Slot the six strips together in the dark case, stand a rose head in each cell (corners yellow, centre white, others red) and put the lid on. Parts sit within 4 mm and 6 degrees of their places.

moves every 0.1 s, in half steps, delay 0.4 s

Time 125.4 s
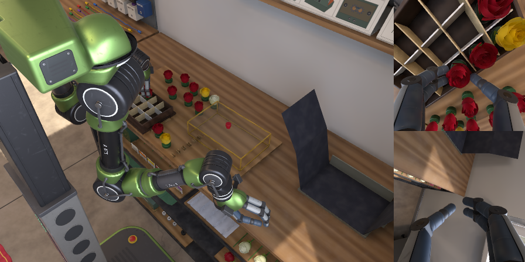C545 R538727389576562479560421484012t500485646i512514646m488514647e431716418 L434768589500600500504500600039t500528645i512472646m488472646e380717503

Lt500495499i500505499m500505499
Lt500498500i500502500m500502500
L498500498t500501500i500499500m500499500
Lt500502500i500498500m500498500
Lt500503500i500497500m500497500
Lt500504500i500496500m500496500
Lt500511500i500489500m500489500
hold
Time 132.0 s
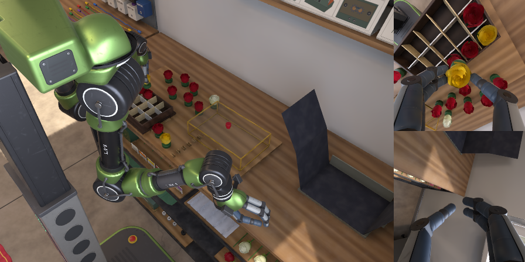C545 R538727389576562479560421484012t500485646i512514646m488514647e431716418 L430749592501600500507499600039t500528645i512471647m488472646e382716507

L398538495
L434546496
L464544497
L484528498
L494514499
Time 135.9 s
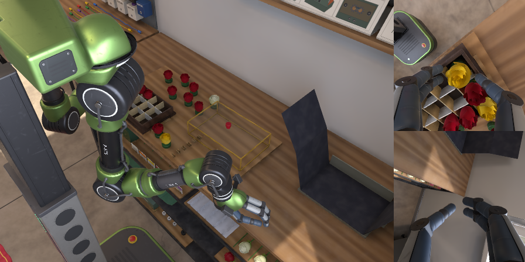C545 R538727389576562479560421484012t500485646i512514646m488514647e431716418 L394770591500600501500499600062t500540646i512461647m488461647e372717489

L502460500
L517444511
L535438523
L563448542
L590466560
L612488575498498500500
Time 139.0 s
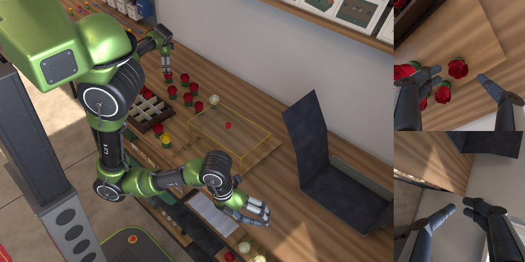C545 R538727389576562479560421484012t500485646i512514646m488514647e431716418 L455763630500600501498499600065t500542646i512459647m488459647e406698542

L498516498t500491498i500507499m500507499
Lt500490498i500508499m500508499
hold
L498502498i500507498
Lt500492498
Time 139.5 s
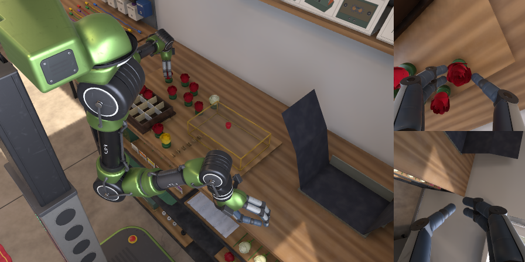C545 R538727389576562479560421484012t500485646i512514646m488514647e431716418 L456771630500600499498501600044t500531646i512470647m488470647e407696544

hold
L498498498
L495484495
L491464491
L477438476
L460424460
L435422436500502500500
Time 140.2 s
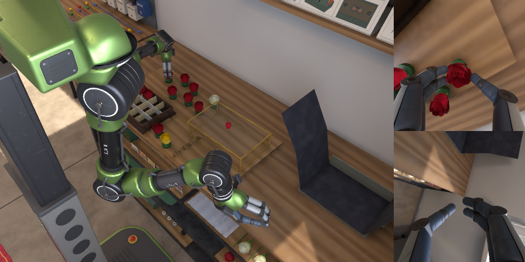C545 R538727389576562479560421484012t500485646i512514646m488514647e431716418 L456772630500600500498500600039t500528645i512472646m488472646e408696544

L415430417500504500500
L403440403
L398450396500506500500
L396454396
L396460396498506502500
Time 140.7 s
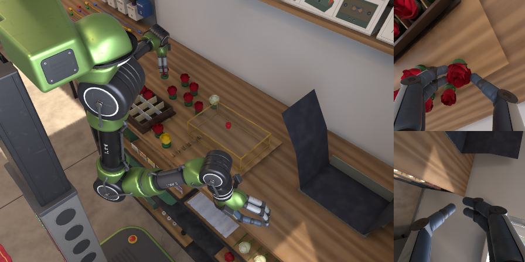C545 R538727389576562479560421484012t500485646i512514646m488514647e431716418 L450760625500600500498500600039t500528645i512471646m488472647e401703536

L400470400498506502500
L407488407
L424516426
L444540445
L468550469
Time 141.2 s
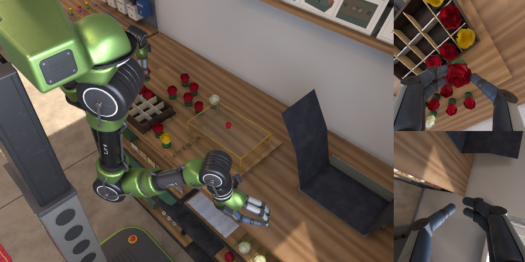C545 R538727389576562479560421484012t500485646i512514646m488514647e431716418 L429749605501600501502499600039t500528645i512471646m488472647e385715515

L484548483
L495532493
hold
hold
hold
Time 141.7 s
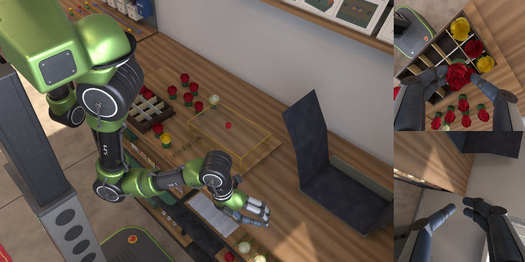C545 R538727388576562479560421484012t500485646i512514646m488514647e431716418 L414753590500600500504500600039t500528645i512471646m488472647e375717498

hold
L498516500500502500500i500507499m500507498
L500534500
L500550500
L498554498
L498548498
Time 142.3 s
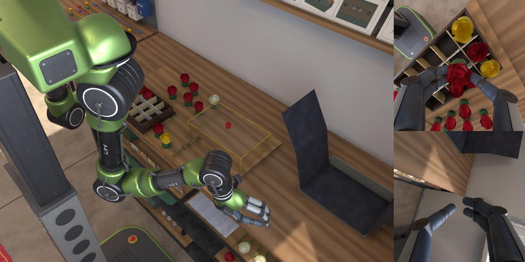C545 R538727389576562479560421484012t500485646i512514646m488514647e431716418 L414757589500600500504500600039t500528645i512471646m488472647e374717497

L498536498
L498522498502500500500
L498514498
hold
hold
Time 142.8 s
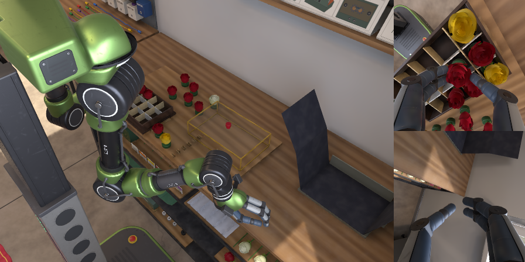C545 R538727389576562479560421484012t500485646i512514646m488514647e431716418 L414766590500600500505500600039t500528645i512471646m488472646e374717496

hold
Lt500496499i500504499m500503499
Lt500499500i500500501m500500501
Lt500501500i500498500m500498500
Lt500503500i500497500m500497500
Lt500504500i500496500m500496500
Lt500508500i500492500m500492500
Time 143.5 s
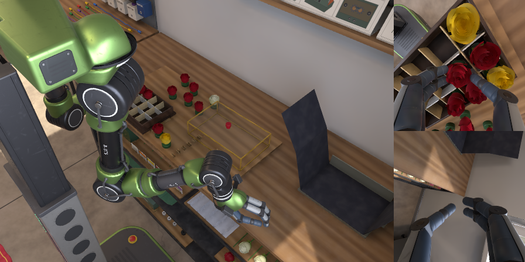C545 R538727389576562479560421484012t500485646i512514646m488514647e431716418 L414769590500600500505500600041t500529645i512471647m488471647e374717495

Lt500510500i500491500m500490500
hold
Li500496500
Li500498500
hold
hold
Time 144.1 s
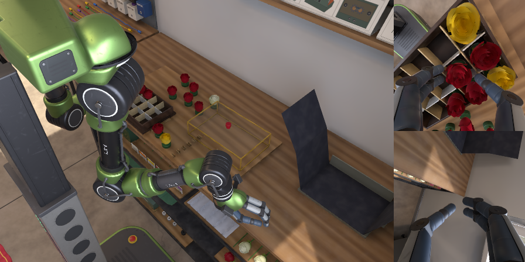C545 R538727389576562479560421484012t500485646i512514646m488514647e431716418 L414770590500600500505500600059t500539645i512462647m488462646e374718495

L498496500
L498492500
L502480500
L506462499
L526448504
L551444508
L587454515
L618474520500502500500
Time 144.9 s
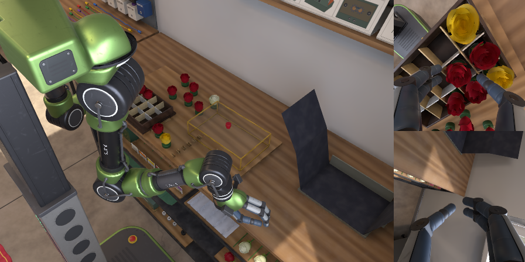C545 R538727389576562479560421484012t500485646i512514646m488514647e431716418 L414768590500600500505500600065t500541645i512460647m488460646e374717495

L640494525
L650506526
L642510525498502500500
L628512521
L601512515500502498500
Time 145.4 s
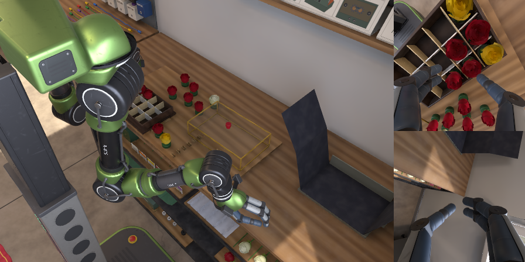C545 R538727389576562479560421484012t500485646i512514646m488514647e431716418 L427759592500600501505499600065t500541645i512460647m488460646e379717503

L573514511
L544512505
hold
L506502501
L500500500
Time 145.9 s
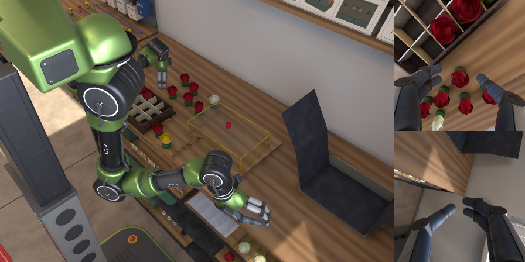C545 R538727389576562479560421484012t500485646i512514646m488514647e431716418 L456762597499600500506500600065t500541645i512460647m488460646e395712517

hold
hold
L502516498t500496500i500504500m500504500
L504534499t500488500i500512500m500512500
L504546499t500488500i500512500m500512500
L500546498t500493500i500507500m500507500
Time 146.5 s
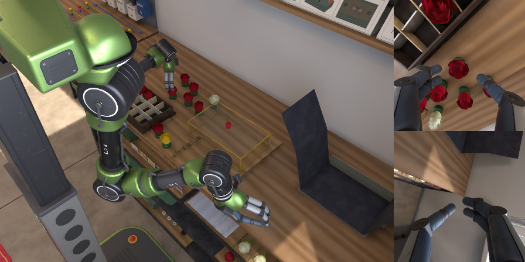C545 R538727389576562479560421484012t500485646i512514646m488514647e431716418 L462763598500600500506500600065t500541645i512460647m488460646e399711520

L500532500t500497500
L498518500t500493499i500505499m500505499
Lt500491498i500507499m500507499
hold
Lt500492498i500509498m500507499
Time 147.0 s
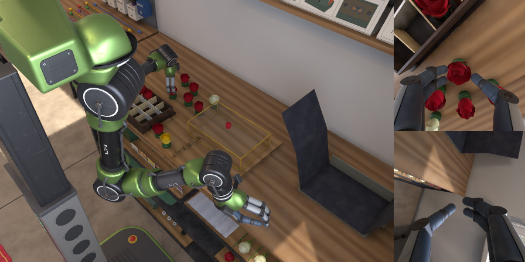C545 R538727389576562479560421484012t500485646i512514646m488514647e431716418 L462771598500600500506500600043t500530645i512470647m488470646e399710520

hold
Lm500506499
L498498498i500508499
L498480498
L496458497
L492426497
L481406493
L450404484
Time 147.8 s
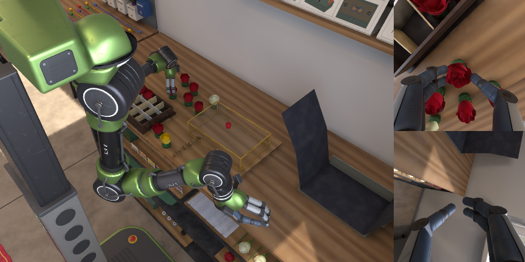C545 R538727389576562479560421484012t500485646i512514646m488514647e431716418 L462772598500600500506500600039t500528645i512471647m488472646e399710520

L415416473
L380440462
L359462457498498500500
L350476451
L346484451
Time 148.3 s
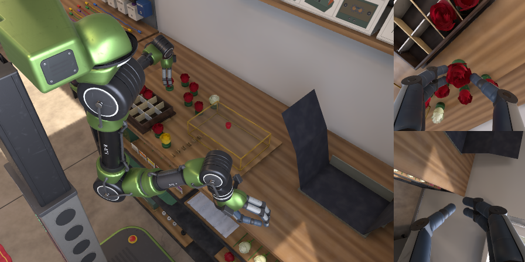C545 R538727389576562479560421484012t500485646i512514646m488514647e431716418 L458756596500600501506499600039t500528645i512471647m488472646e397711518

L346490451500498502500
L350498451
L367514456500498502500
L390532463
L427544475
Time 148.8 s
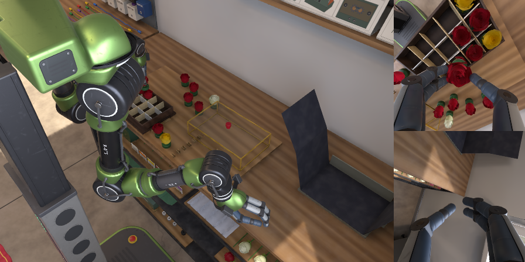C545 R538727389576562479560421484012t500485646i512514646m488514647e431716418 L428749588501600500506500600039t500528645i512471647m488473646e380717504

L460546486
L483532493
hold
hold
hold
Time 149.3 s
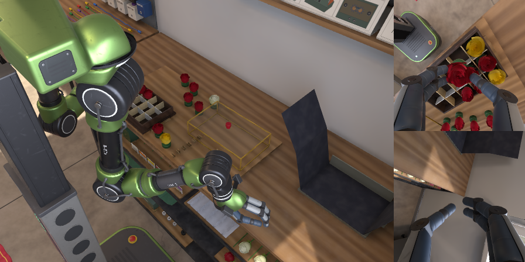C545 R538727388576562479560421484012t500485646i512514646m488514647e431716418 L404754580500600500505500600039t500528645i512471647m488473646e370717487

hold
L500516500
L502534502
L500550502502500500500
L500554500
L498548500
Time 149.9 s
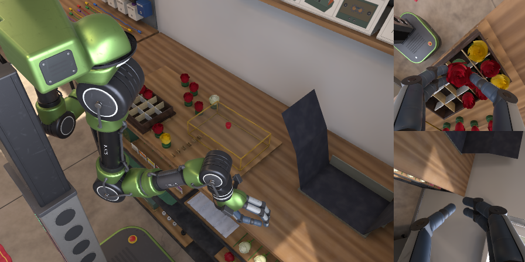C545 R538727389576562479560421484012t500485646i512514646m488514647e431716418 L403757580500600500505500600039t500528645i512471647m488473646e369717484

L498536500
L498522500
L498512498
hold
L500502498
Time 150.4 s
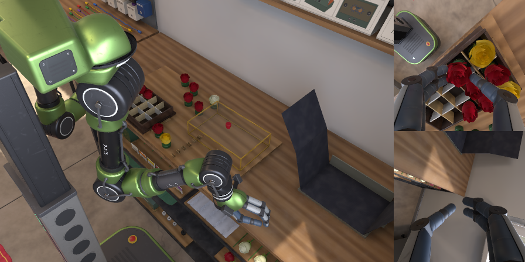C545 R538727389576562479560421484012t500485646i512514646m488514647e431716418 L404767580500600500505500600039t500528645i512471647m488473646e368717483

hold
hold
hold
Lt500496499i500504499m500502499
L498500500t500499500i500500501m500501500
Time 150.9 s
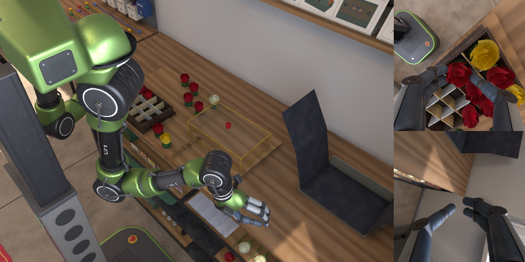C545 R538727388576562479560421484012t500485646i512514646m488514647e431716418 L404769580500600501505499600039t500528645i512471647m488473646e368717483

Lt500501500i500498500m500498500
Lt500503500i500497500m500497500
Lt500504500i500496500m500496500
Lt500508500i500493500m500492500
Lt500511500i500491499m500489500
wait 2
Li500498500
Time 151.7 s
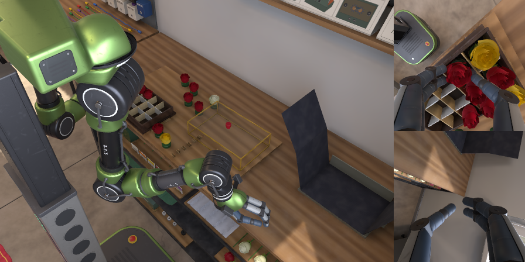C545 R538727389576562479560421484012t500485646i512514646m488514647e431716418 L404769580500600501505499600045t500531645i512468647m488470646e368717483

L498496500
L498494500
L501480496
L505462493
L520448477
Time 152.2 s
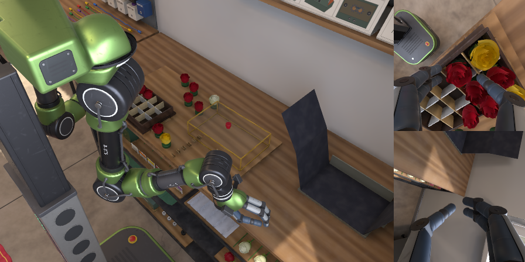C545 R538727389576562479560421484012t500485646i512514646m488514647e431716418 L404769580500600501505499600065t500542645i512459646m488460646e368717483

L541444456500504500500
L567456429498506500500
L589476408498510500500
L603496392498514500500
L610508385498516500500
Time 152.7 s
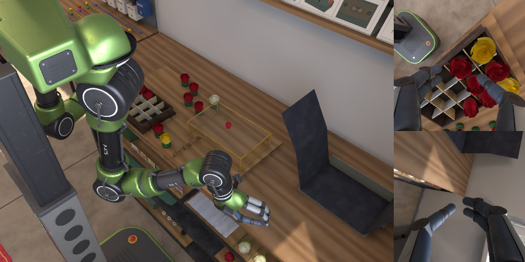C545 R538727389576562479560421484012t500485646i512514646m488514647e431716418 L405763578500600501505499600065t500542645i512459646m488459646e368717483

L612514383498516498500
L614516384498516498500
L610516389498516498500
L598514399498512500500
L579512417498510500500
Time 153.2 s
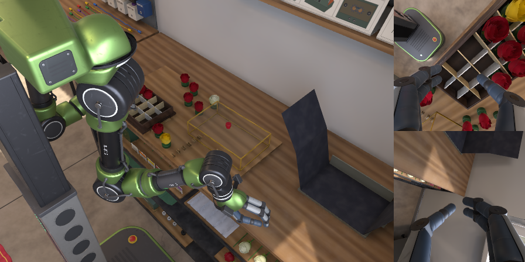C545 R538727388576562479560421484012t500485646i512514646m488514647e431716418 L425760558499600501513499599065t500542645i512459646m488459646e361716482

L560510438
L536506461
L519502479498502498500
hold
hold
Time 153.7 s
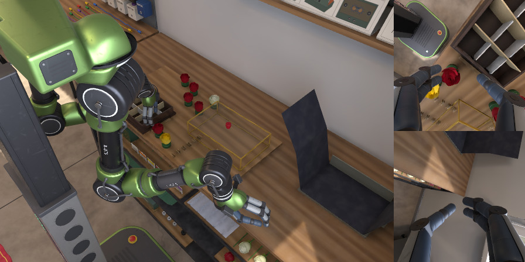C545 R538727389576562479560421484012t500485646i512514646m488514647e431716418 L446763537499600501523499597065t500542645i512459646m488459646e361717490

L498500500
hold
hold
hold
L498500500
hold
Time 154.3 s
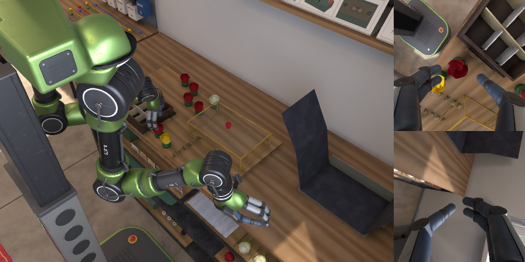C545 R538727388576562479560421484012t500485646i512514646m488514647e431716418 L449763533500600500524500597065t500542645i512459646m488459646e363717492

hold
L500518498t500491500i500508500m500509500
L503534496t500488500i500512500m500512500
L503546496t500488500i500512500m500512500
L500544498t500499500i500501500m500501500
L498532500t500496500i500503500m500503500
L498518500t500492499i500506499m500506499
Lt500490499i500508499m500508499
Lt500501500i500501500m500501500
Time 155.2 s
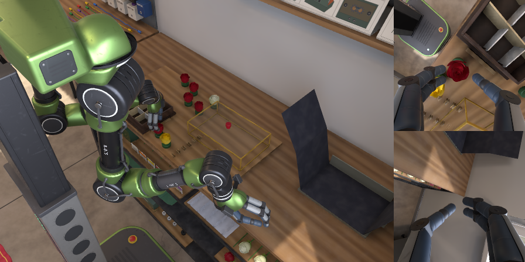C545 R538727388576562480560421484012t500485646i512514646m488514647e431716418 L450768533500600500524500597045t500531645i512469647m488469646e363717492

Lt500498500i500503500m500503500
Lt500494499i500505499m500505499
L498502500t500491498i500506499m500506499
L498498500t500492498
L498482502t500492498i500507499m500507499
L497462510
L493438535500496500500
L488424565500492500500
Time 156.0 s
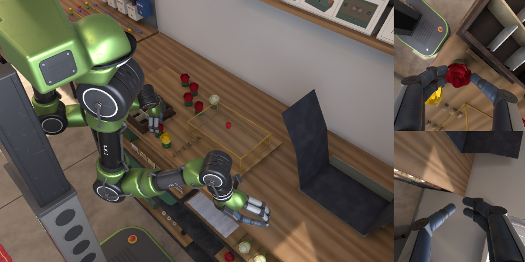C545 R538727388576562480560421484012t500485646i512514646m488514647e431716418 L450772533500600500524500597040t500528645i512471646m488472646e363717492

L483428599500488500500
L479438624500484500500
L475454642500480500500
L474464648502478500500
L475478640502480500500
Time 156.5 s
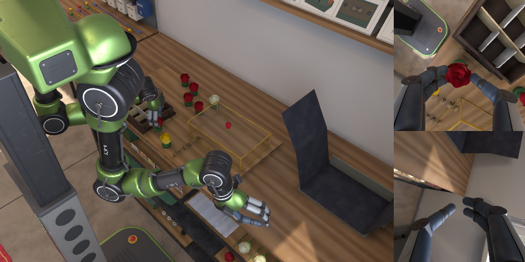C545 R538727388576562480560421484012t500485646i512514646m488514647e431716418 L449764538500600500522500598039t500528645i512471647m488472647e364717492

L478494622502484500500
L485512589
L490524553
L494520523502498500500
hold
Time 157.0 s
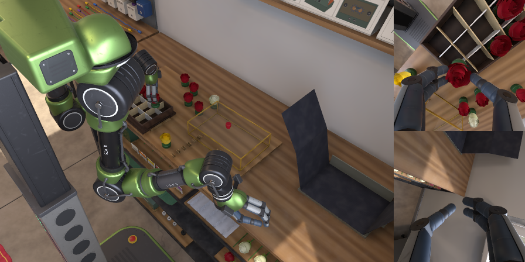C545 R538727389576562480560421484012t500485646i512514646m488514647e431716418 L445754566500600499509501600039t500528645i512472647m488472647e377717497

L498502502
hold
hold
L500516498
L502534498
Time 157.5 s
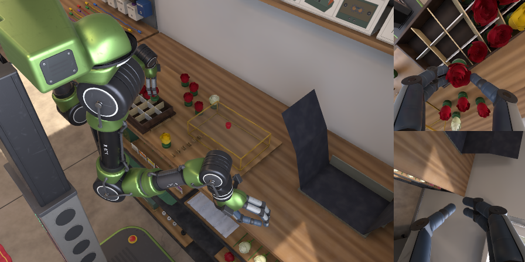C545 R538727389576562480560421484012t500485646i512514646m488514647e431716418 L443757578500600500504500600039t500528645i512472647m488472647e381717502

L500550498
L500552498
L498546498
L498536498
L498524500
